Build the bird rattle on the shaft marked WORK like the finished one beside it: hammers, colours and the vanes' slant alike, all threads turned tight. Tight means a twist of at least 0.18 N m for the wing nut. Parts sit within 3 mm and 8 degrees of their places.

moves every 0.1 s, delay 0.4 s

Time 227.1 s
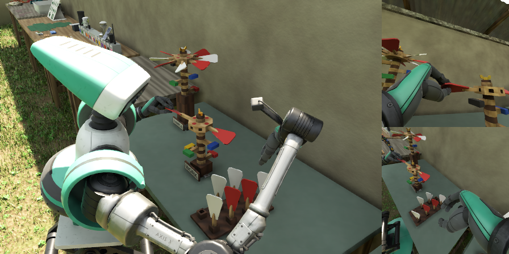C529 R544625430463591520547500588024t515527624i524566625m507566625r491540566l479539559e506638356 L471662585593518467468583455000t515463624i524450626m506447624r490457556l478458551e397696515

L504500497500499501500
L504499496
L504499496
L504500496
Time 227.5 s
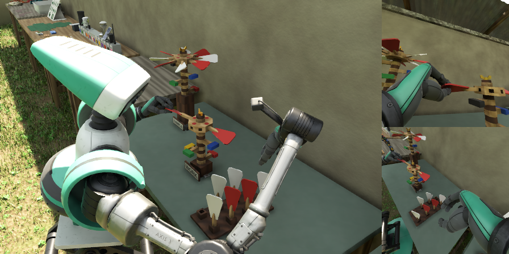C529 R544625430463591520547500588024t515527624i524566625m507566625r491540566l479539559e506638356 L471662585593518467468583455000t515463625i524451625m506448624r490457556l478458551e398696515

L504500495
L504500495
L504500496
L504499496
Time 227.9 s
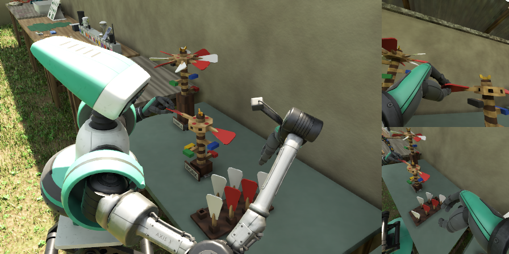C529 R544625430463591520547500588024t515527624i524566625m507566625r491540566l479539559e506638356 L472662584593518467468583454000t514463625i523451625m506448624r490457556l478458551e398696514

L504499496
L504500496
L503500496
L503500496
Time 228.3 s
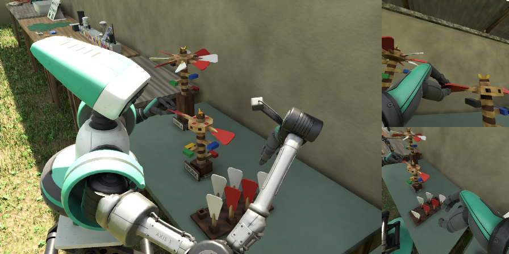C529 R544625430463591520547500588024t515527624i524566625m507566625r491540566l479539559e506638356 L474662582593518467468583454000t514463625i523451625m506448624r490457556l478458551e398696512

L504500496
L504499495
L504499495
L504500496
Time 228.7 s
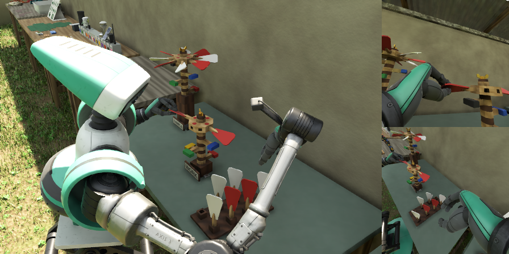C529 R544625430463591520547500588024t515527624i524566625m507566625r491540566l479539559e506638356 L476662580593518467468583454000t514463625i523451625m506448624r490457556l478458551e398696511

L504500496
L505499495
L500500500t504485495i499503499
hold
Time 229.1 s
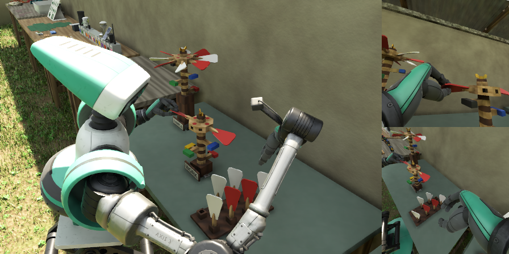C529 R544625430463591520547500588024t515527624i524566625m507566625r491540566l479539559e506638356 L477662578593518467467583454000t514463625i523451625m506448624r490457556l478458551e399697509

hold
hold
hold
hold
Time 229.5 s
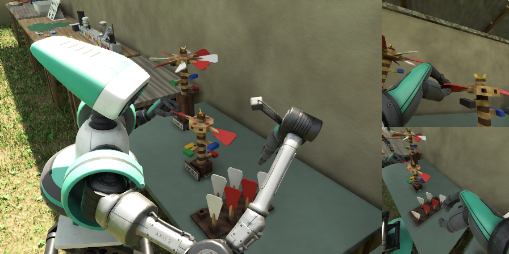C529 R544625430463591520547500588024t515527624i524566625m507566625r491540566l479539559e506638356 L478662577593518467467583454000t515464625i523451625m506448624r490457556l478458551e399697509

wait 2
L499500501
hold
Lt503488496i499503499m500504497
Lt501496499i500501500m500502499
Lt500501500i500499500m500499500
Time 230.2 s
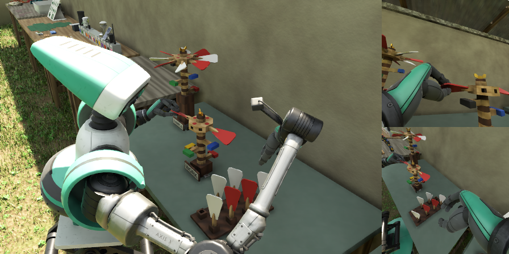C529 R544625430463591520547500588024t515527624i524566625m507566625r491540566l479539559e506638356 L478662578593518467467583454000t515463625i523450626m506448624r490457556l478458551e399697509

Lt500502500i500499500m500499500
Lt500502500i500498500m500498500
Lt500502500i500498500m500497500
Lt500505499i499493500m500494500r500501501l500501501
Lt500509500i500485500m500489501r500501502l500502504
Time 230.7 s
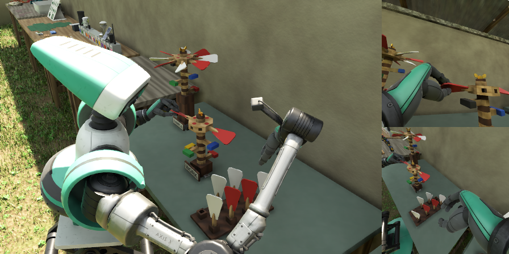C529 R544625430463591520547500588024t515527624i524566625m507566625r491540566l479539559e506638356 L478662578593518467467583454001t515464625i524449626m506447624r490457556l478458551e399697509

Lt501507500r500502506l500501503
Lt501503500i501491500r500501504l501501506
Lr500503504
Lm500499500r500502503l501501504
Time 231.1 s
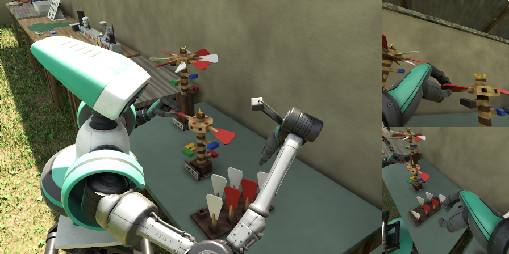C529 R544625430463591520547500588024t515527624i524566625m507566625r491540566l479539559e506638356 L478662578593518467468583454007t514467625i523446626m506443624r490457556l478459551e399697509

L498499499r500501503l500500502
L492494493
L485489486l500500501
L481485482r500499502
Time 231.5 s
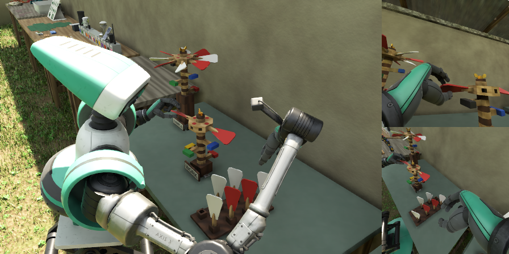C529 R544625430463591520547500588024t515527624i524566625m507566625r491540566l479539559e506638356 L478662578593518467468583454024t515473624i524433626m506434625r490460561l479460557e399697509

L480482482502502500500t500501500m500499500e483493488
L483474487507506501500e480491509
L487466491513511502500e483492529
L497466483518516502500e490493538
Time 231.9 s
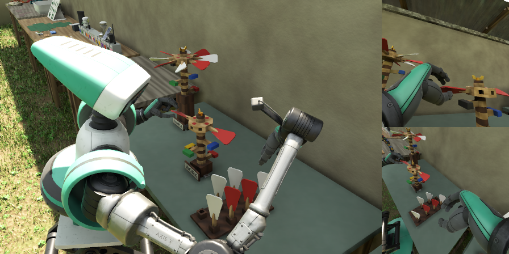C529 R544625430463591520547501588024t515527624i524566625m507566625r491540566l479539559e506638356 L474660575593518467467583454024t515473624i524433626m506434625r490461564l479461559e397696506

L506470471521519502500
L512476462522520502500
L515482457522521502500
L518488454522522501500
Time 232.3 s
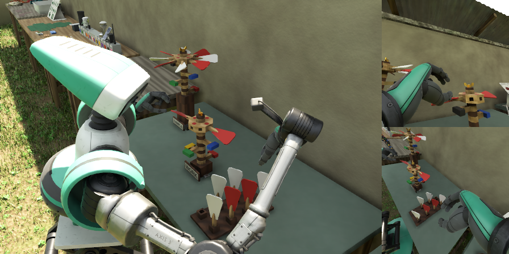C529 R544625429463591520547500588024t515527624i524566625m507566625r491540566l479539559e506638356 L467649569590523462463586466026t515474624i524433626m506433625r490460566l479461560e390693509

L519491453521522500500e508492532
L520494453520523499500e510490533
L520497452520523498500e515489535
L521500451519523497500e519488536
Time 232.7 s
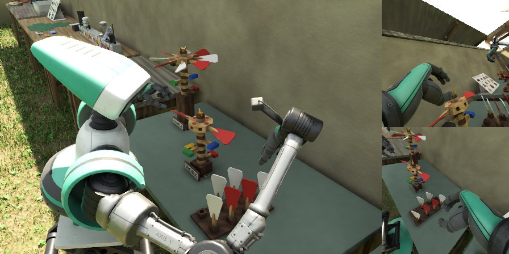C529 R544625430463591520547500588024t515527624i524566625m507566625r491540566l479539559e506638356 L470639553575540448457590507026t515474624i524433626m506433625r490460566l479461560e390690524

L521503451518524496500e522485538
L522505450517524494500e527482538
L522508450517524493500e531479538
L522512449516524491500e535476535
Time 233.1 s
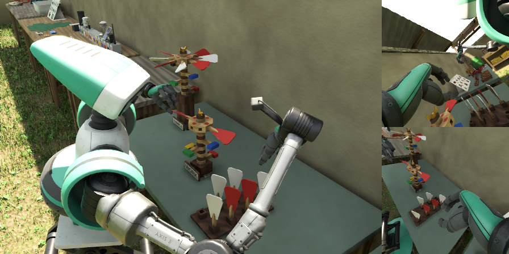C529 R544625430463591520547500588024t515527624i524566625m507566625r491540566l479539559e506638356 L478637529555559441470580552026t515474624i524433626m506433625r490460566l479461560e398685542

L522516449515523488500e539476530
L522520450513521485500
L521525451512519483500
L520530454510516481500
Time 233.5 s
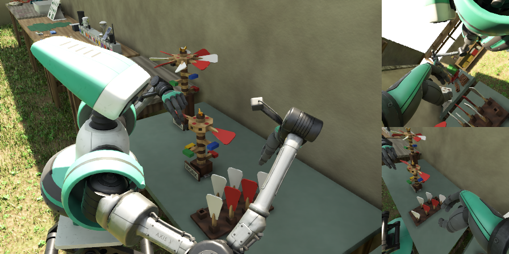C529 R544625430463591520547500588024t515527624i524566625m507566625r491540566l479539559e506638356 L485640510541569440496567574026t515474624i524433626m506433625r490460566l479461560e407679555

L518534456509513478500
L515540461507509476500
L513545466506504474500
L510549472505500475500
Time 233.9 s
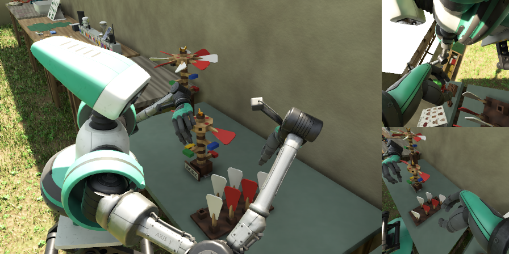C529 R544625430463591520547501588024t515527624i524566625m507566625r491540566l479539559e506638356 L494649489536574443533547582026t515474624i524433626m506433625r490460566l479461560e425670564

L507550479504497477500
L504542486502496482500
L503531492501497488500
L502516496501498494500
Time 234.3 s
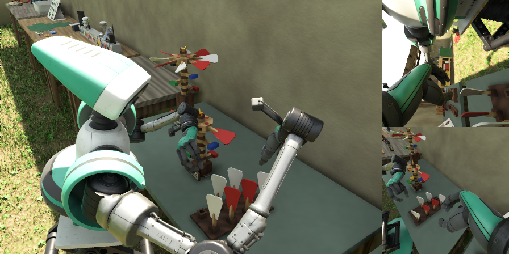C529 R544625430463591520547500588024t515527624i524566625m507566625r491540566l479539559e506638356 L501666472552566445556522580026t515474624i524433626m506433625r490460566l479461560e431677558

hold
hold
L500500500
L501501499
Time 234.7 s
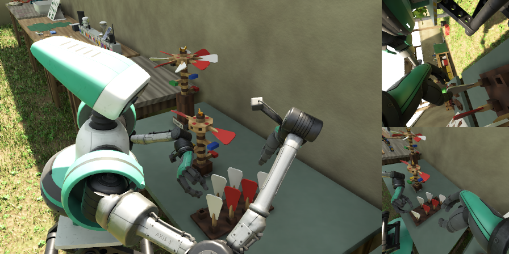C529 R544625430463591520547500588024t515527624i524566625m507566625r491540566l479539559e506638356 L503684466569552450557504582026t515474624i524433626m506433625r490460566l479461560e420682553

L509506495499499500500
L517511490
L519513487
L517512488
L509507493
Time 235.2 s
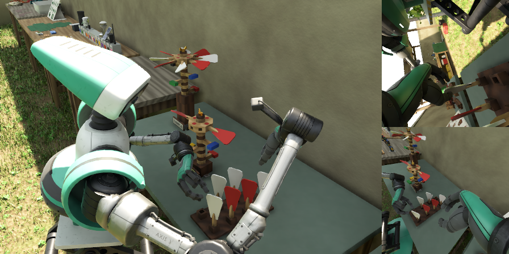C529 R544625430463591520547500588024t515527624i524566625m507566625r491540566l479539559e506638356 L504685465571551451556503583026t515474624i524433626m506433625r490460566l479461560e420683552

L502502498500500499500
hold
L500499500t500497500i500504500m500503500
Lt500495500i500506500m500505500
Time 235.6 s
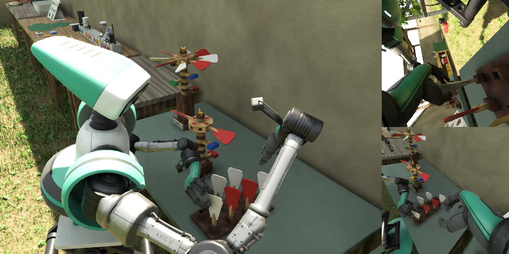C529 R544625430463591520547500588024t515527624i524566625m507566625r491540566l479539559e506638356 L512691460571550451555504583026t515474624i524433626m506433625r490460566l479461560e426687547

Li500507500
Lt500496500i500507499m500505500
Lt500496500i500507499m500505500
Lt500496500i500506500m500505500
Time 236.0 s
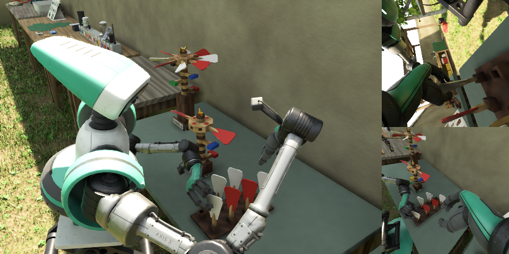C529 R544625430463591520547500588024t515527624i524566625m507566625r491540566l479539559e506638356 L512691460571550451555503583025t515473624i524434626m506433625r490460566l479461560e426687547

Lt500496500i500505500m500505500
Lt500496500i500505500m500505500
Lt499496500m500505500
Li499501500m500505500
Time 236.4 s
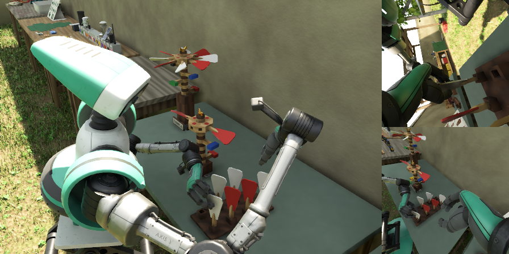C529 R544625430463591520547500588024t515527624i524566625m507566625r491540566l479539559e506638356 L512691460571550451555503583012t515468624i524443625m506439625r490460566l479461560e426687547

Lt500497499i499502499m500501499
Lt501492497i498505498m500502498r500500498l500500498
Lt502487495i498507497m499503497r500500497l501500497
Li498507497
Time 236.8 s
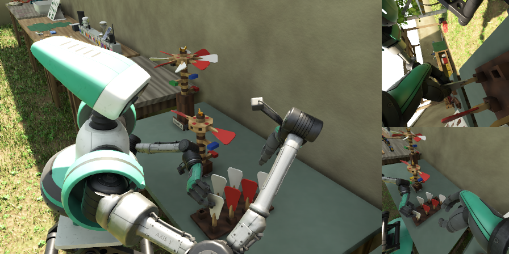C529 R544625430463591520547500588024t515527624i524566625m507566625r491540566l479539559e506638356 L512691460571550451555503583003t515464625i525447626m506446625r490460566l479461560e426687547

Li498508497m499505498r500500497l501499497
Lr500500497
L500498500l500500498
L500495500t501489496m500504498r500500497l500500498
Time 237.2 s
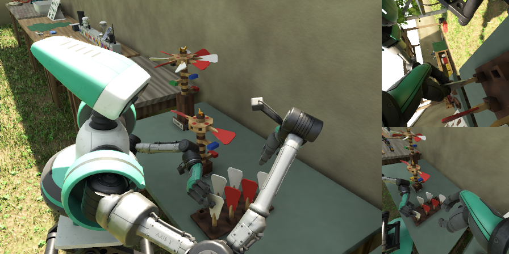C529 R544625430463591520547500588024t515527624i524566625m507566625r491540566l479539559e506638356 L512691460571550451555503583000t515462624i524447626m506447624r490460564l479461558e426687547

L500492501
L500489501t501488496r500499497l500499498
L500486500
L500484500
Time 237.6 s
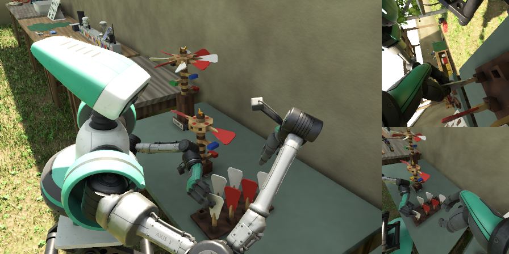C529 R544625430463591520547500588024t515527624i524566625m507566625r491540566l479539559e506638356 L512691460571550451555503583000t515462624i524448625m506448624r491460561l479460555e426687547

L499484500r499499499l500499498
L499490500
L500496500
Lr500499499
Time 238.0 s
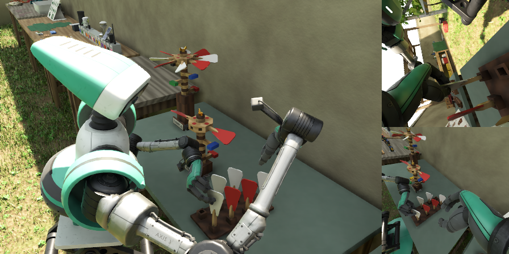C529 R544625430463591520547500588024t515527624i524566625m507566625r491540566l479539559e506638356 L512686460571550451555503583000t515462624i524448625m506448624r491459558l479459553e428687547

hold
L501498500
L504486499
L509472498500499500500
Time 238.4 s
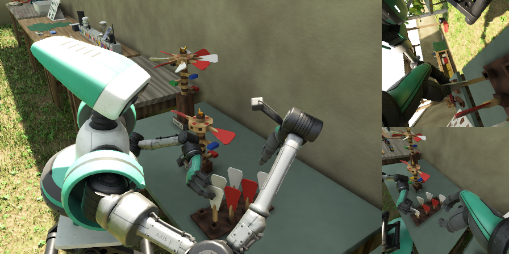C529 R544625430463591520547500588024t515527624i524566625m507566625r491540566l479539559e506638356 L512682460571550451555503583000t515462624i523448625m506447624r490458557l478458551e430686548

L514457498499499500500
L517448499
L516443503499499500500
L513442507498498500500
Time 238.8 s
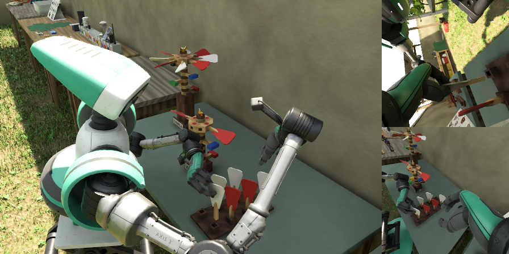C529 R544625430463591520547500588024t515527624i524566625m507566625r491540566l479539559e506638356 L513678460571550451555503583000t515462624i523448625m506447624r490458556l478458551e432686548

L508443513498497500500
L503444520497497500500
L497448528496496500500
L492453534495495500500
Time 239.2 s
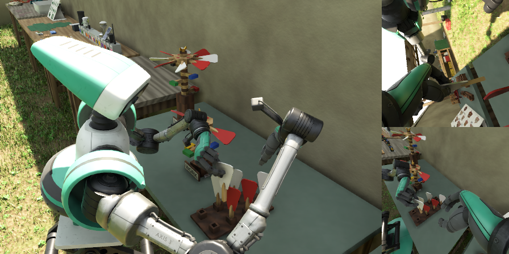C529 R544625430463591520547500588024t515527624i524566625m507566625r491540566l479539559e506638356 L520656460572549451554505584000t515462624i523448625m506447624r490458556l478458551e448682546

L487459540493494500500
L483465544492493500500
L480473548491492500500e476503511
L477478550491491500500e473509507
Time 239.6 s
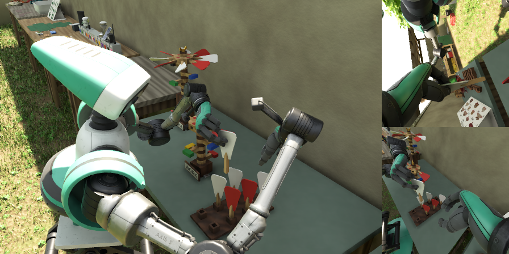C529 R544625430463591520547500588024t515527624i524566625m507566625r491540566l479539559e506638356 L520630472575547453548510587000t515462624i523448625m506447624r490458556l478458551e459671551

L476484551489490501500e470514502
L475489552488490501500e470518497
L475493553487490501500e472521491
L475497554487489501500e476522486
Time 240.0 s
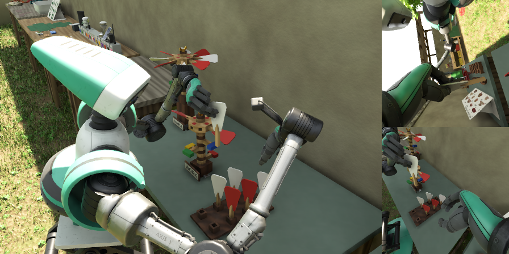C529 R544625430463591520548500588024t515527624i524566625m507566625r491540566l479539559e506638356 L513618490579542455540520589000t515462624i523448625m506447624r490458556l478458551e453671555

L475501555485489501500e478522482
L475504555484489501500
L476508554483489501500
L478511554481489502500
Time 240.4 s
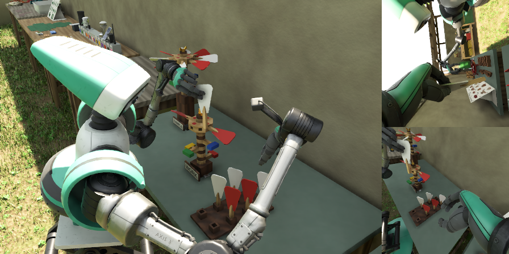C529 R544625430463591520548500588024t515527624i524566625m507566625r491540566l479539559e506638356 L503613512585535460527537589000t515462624i523448625m506447625r490458556l478458551e441678554

L479514555480489502500
L481517555479490502500
L483521555477491503500
L486524555476492504500
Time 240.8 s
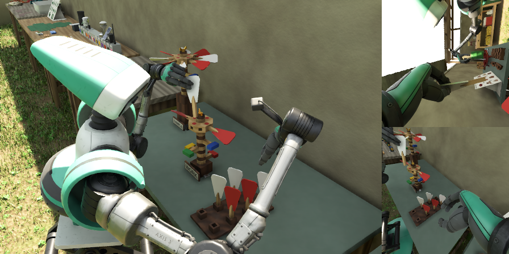C529 R544625430463591520548500588024t515527624i524566625m507566625r491540566l479539559e506638356 L492615539591526467511562578000t515462624i523449625m506447625r490458556l478458551e432688544

L490528554475494506500
L495531552475496507500
L501536550475499510500
L509540547475501512500
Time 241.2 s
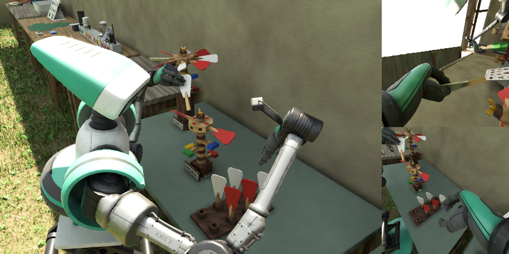C529 R544625430463591520548500588024t515527624i524566625m507566625r491540566l479539559e506638356 L485622560593520471500581558000t515462624i523449625m506447625r490458556l478458551e429692539

L519543540477503514500
L527545532480505516500m500503498r500499499
L534544523485506516500
L537542516488506515500e502489517
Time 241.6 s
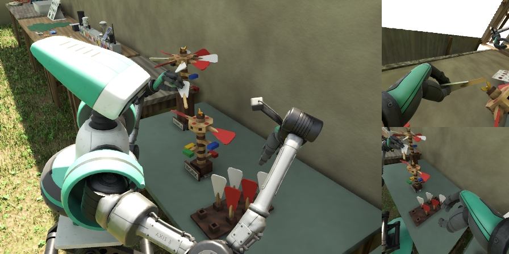C529 R544625430463591520548500588024t515527624i524566625m507566625r491540566l479539559e506638356 L484635581592521466488596525000t515462624i523449625m506447625r490458556l478458551e425692538

L533534510492505513500
L524525506495503510500
L513514503498501506500
L505505501
